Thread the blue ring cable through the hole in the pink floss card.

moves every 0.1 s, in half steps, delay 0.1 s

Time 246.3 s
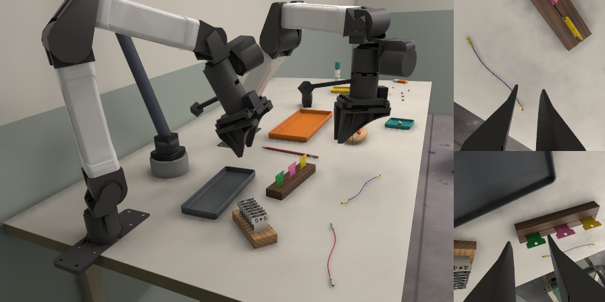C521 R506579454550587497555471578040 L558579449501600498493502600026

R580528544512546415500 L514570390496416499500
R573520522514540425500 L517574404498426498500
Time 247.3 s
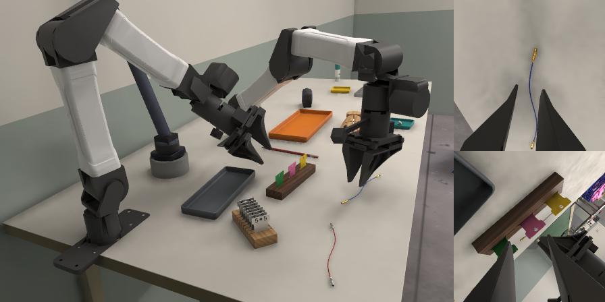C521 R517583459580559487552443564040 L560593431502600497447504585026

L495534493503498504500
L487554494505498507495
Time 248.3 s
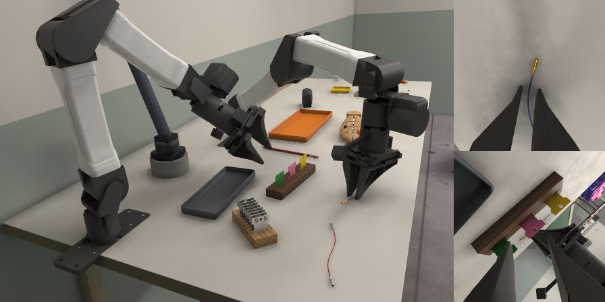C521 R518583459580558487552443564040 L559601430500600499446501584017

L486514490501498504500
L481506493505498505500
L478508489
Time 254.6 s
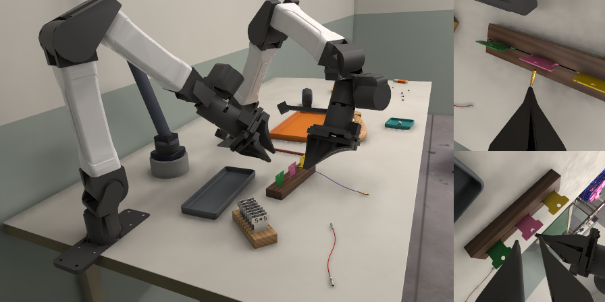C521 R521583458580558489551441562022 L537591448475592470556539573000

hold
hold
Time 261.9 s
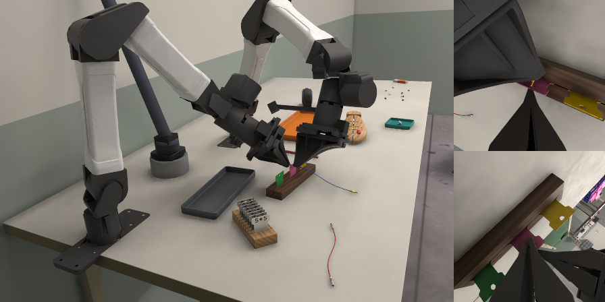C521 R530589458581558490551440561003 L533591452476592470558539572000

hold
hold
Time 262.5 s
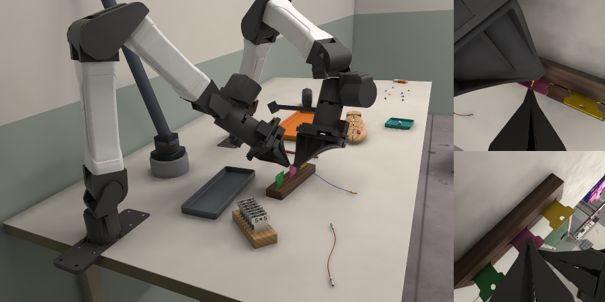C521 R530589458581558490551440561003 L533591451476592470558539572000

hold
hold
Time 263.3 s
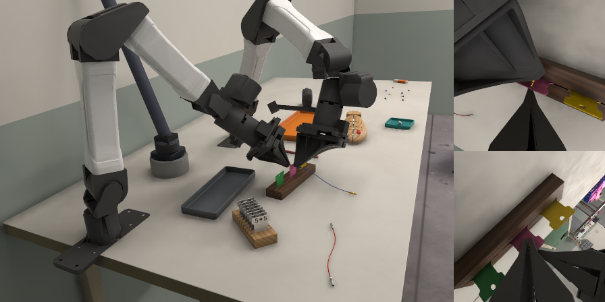C521 R530589458581558490551440561003 L533591451476592470558539572000

hold
hold
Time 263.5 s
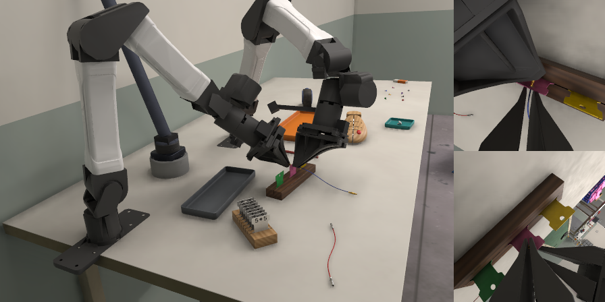C521 R530589458581558490551440561003 L533591451476592470558539572018

hold
R511492508 L500490500
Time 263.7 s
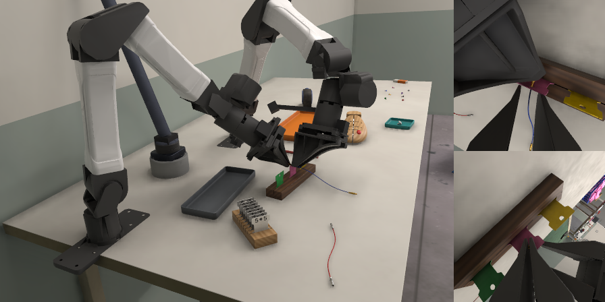C521 R530589458581558490551439561003 L533591451476592470558539572020

R506492513 L504496501500500500500
R501490516502498498500 L509502505502502502500
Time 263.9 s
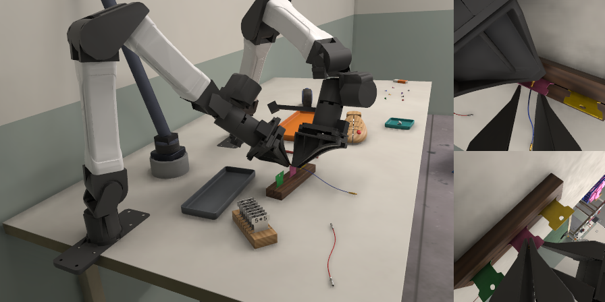C521 R530589458581558490551439561003 L533591452476592470558539572020

R499490516502496498500 L509500503503502504500
R496490515 L510496498
R492490515 L517488495
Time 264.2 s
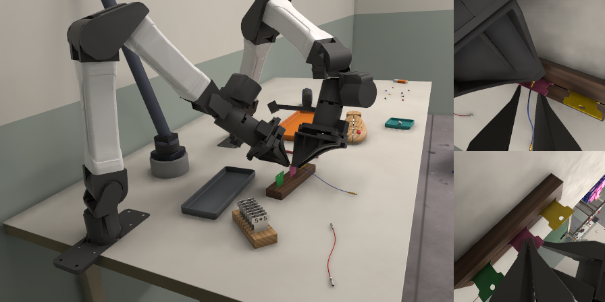C521 R530589459581558491550439561003 L533591452476592470558538572020

R490490514 L523478494
R486490512 L530464499501502504500
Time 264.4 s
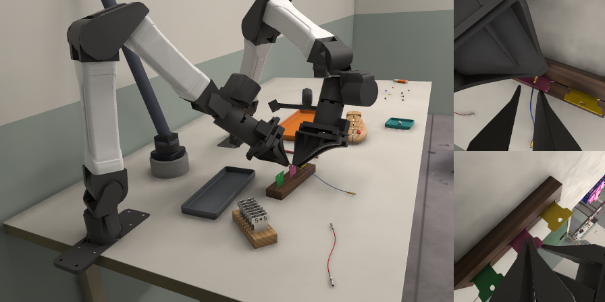C521 R529589459581558491550439562003 L534590451476592470558538572020

R479492509502502498500 L533450503
R473492508500504498500 L534438511
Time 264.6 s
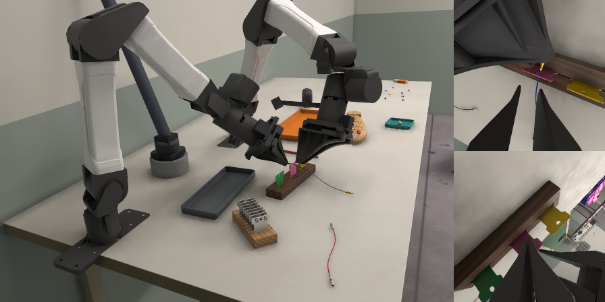C521 R529589461581558492549439562003 L537587450477592469558539572020

R463496508500506498500 L531434515
R449516510494508503500 L521438519
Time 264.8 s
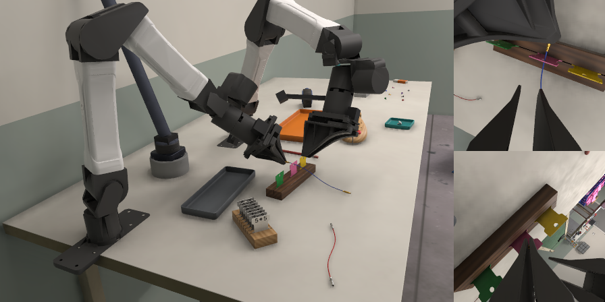C521 R528588462582557493549438562003 L540582450477592468558539571020

R443530513493508505500 L511450520
R444528519495508505500 L501472518
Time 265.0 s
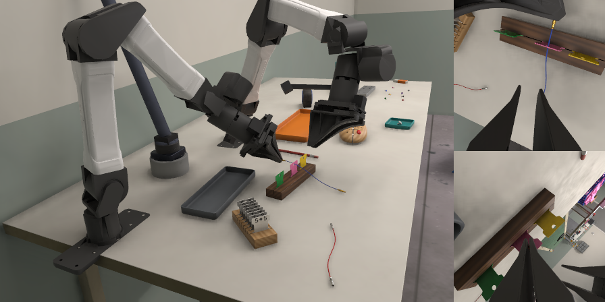C521 R525589464582557493549438562003 L543576450478591466557540572020

R453520524496508503500
R461514519
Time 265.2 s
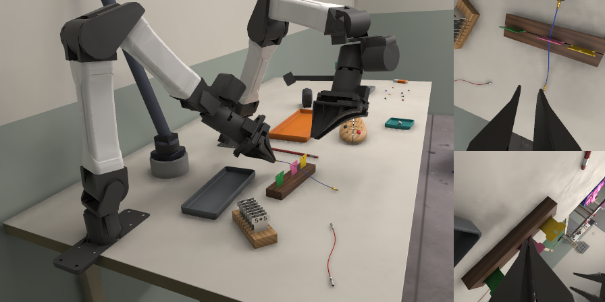C521 R522590467581558493549439562003 L544573451478592467558539571020

R470514513496508501500
hold
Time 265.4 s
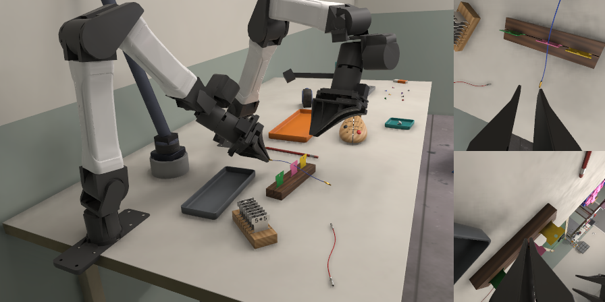C521 R518590469581558493549439562003 L543573452476592469558539572020

hold
R497506494
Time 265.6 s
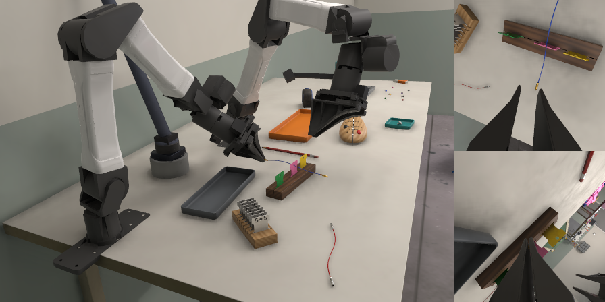C521 R516591471581558492550439562003 L543573453476592470558538572020

R499504496
L502504498
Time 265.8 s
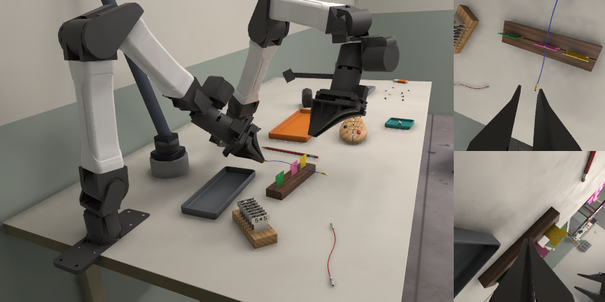C521 R516591470581558491550439561003 L542573453476592470558538572020

hold
R500504500498502500500
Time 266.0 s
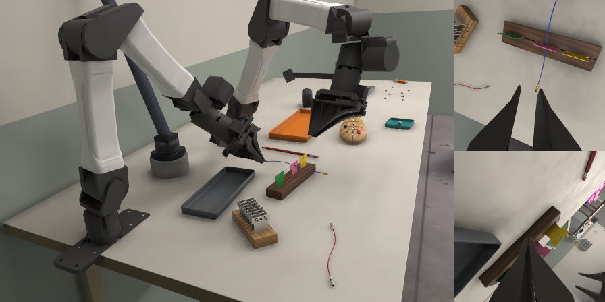C521 R516591470581558490551439561003 L542573453476592471558538572020

hold
R500504500498502500521
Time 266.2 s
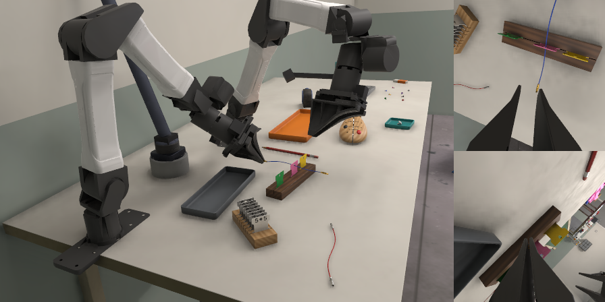C521 R516591470581558490551439561003 L542573453476592471558538572020

hold
hold
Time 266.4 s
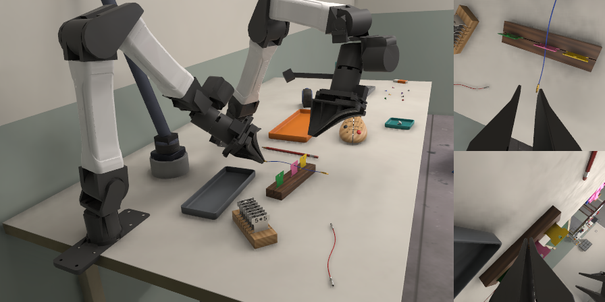C521 R516591470581558490551439561022 L542573453476592471558538572020

hold
hold
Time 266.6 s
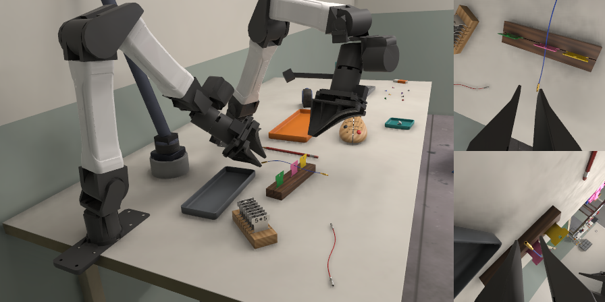C521 R516591470581558490551439561024 L542573453476592471558538572020

hold
R498498500
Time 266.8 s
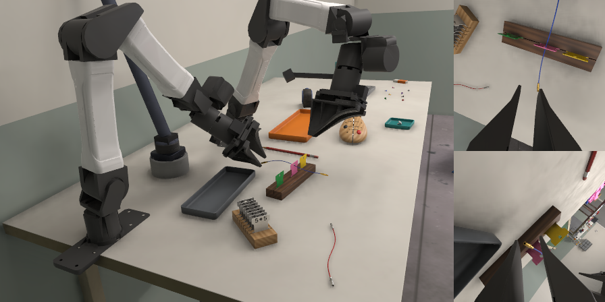C521 R516591470581558490551439561024 L542573453476592471558538572020

R491472506501502496500
R481444509505502493500
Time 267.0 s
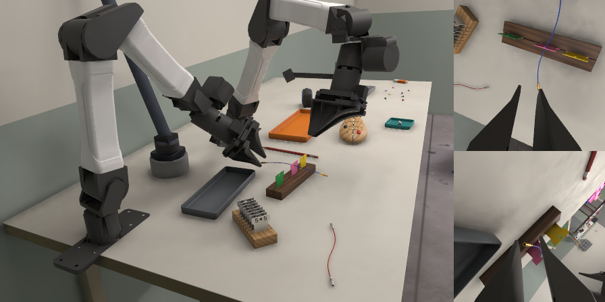C521 R516591470581558490551439561024 L542573453476592471558538572020

R467414511507502493500
R463388510
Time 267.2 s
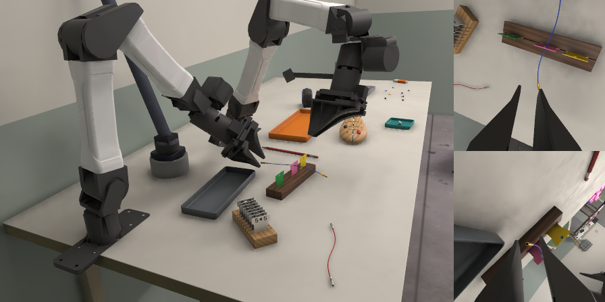C521 R515591470581558490551440562024 L542573453476592471558538572020

R466382506
R471398497
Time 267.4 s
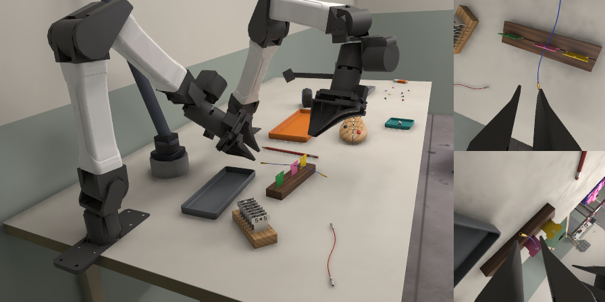C521 R511582473582556493549436560024 L542573453476592471558538572020

R476436488
hold
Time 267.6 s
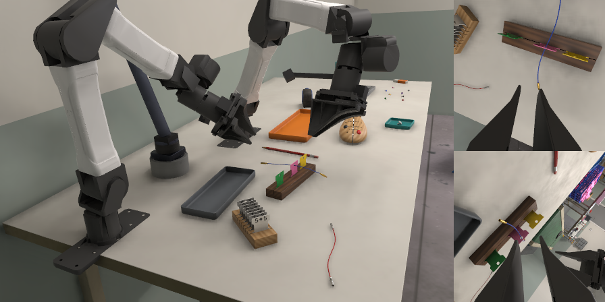C521 R510575474583555494547434558024 L542573453476592471558538572020

hold
hold
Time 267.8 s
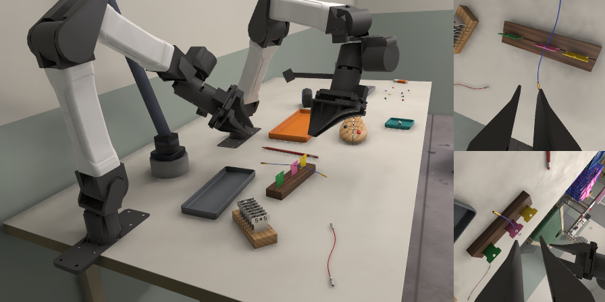C521 R509572473583556493549435559024 L542573453476592471558538572020

hold
hold
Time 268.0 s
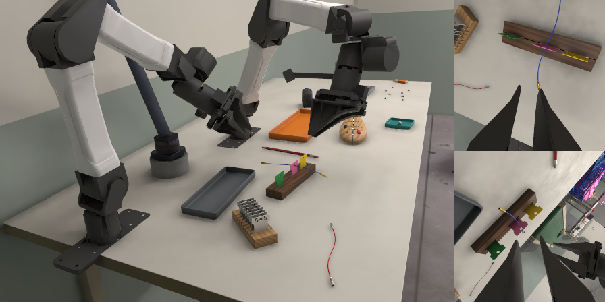C521 R508573472582557491550437560024 L542573453476592471558538572020

hold
R502484500
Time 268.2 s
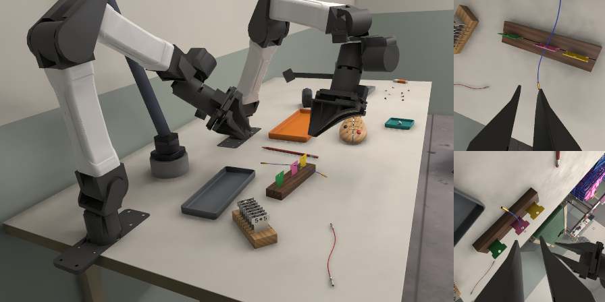C521 R508573471582557491550437560024 L542573453476592471558538572020

hold
hold
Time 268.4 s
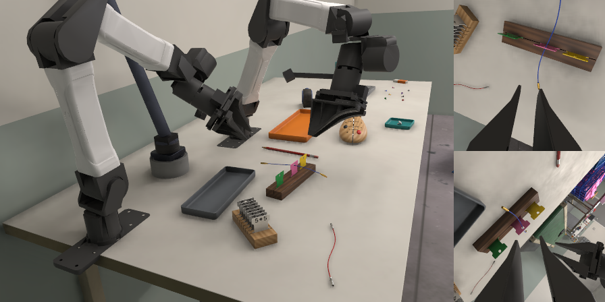C521 R508573471582557491550438560024 L542573453476592471558538572020

hold
hold
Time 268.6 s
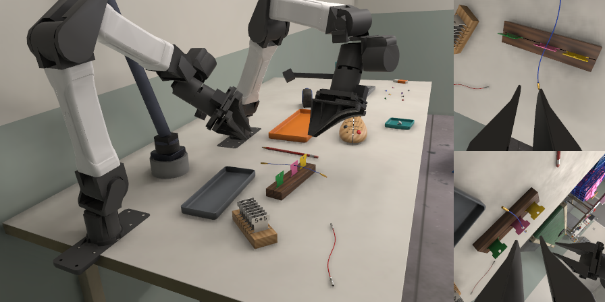C521 R508573471582557491550438560024 L542573453476592471558538572020

hold
hold
